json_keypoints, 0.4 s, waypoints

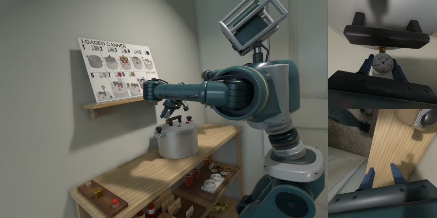R 397 -270 234, -2 0 -100, 87 50 -1, 46. L 552 29 219, 66 10 -74, 3 99 16, 48. Base. Camera -151 789 397, 68 -73 -13, -74 -67 -12
{"right": {"points": [398.5, -270.1, 354.2, 368.3, -286.8, 234.7, 425.1, -254.0, 233.7]}, "left": {"points": [472.5, 16.9, 308.2, 553.0, 62.3, 224.4, 550.7, -5.2, 213.5]}, "base": [0.0, 0.0, 0.000]}

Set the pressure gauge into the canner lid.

{"right": {"points": [398.7, -270.2, 354.4, 368.5, -286.9, 234.9, 425.3, -254.2, 233.9]}, "left": {"points": [472.5, 16.9, 308.2, 553.3, 70.1, 225.6, 550.4, -13.0, 212.2]}, "base": [-0.1, 0.0, 0.000]}
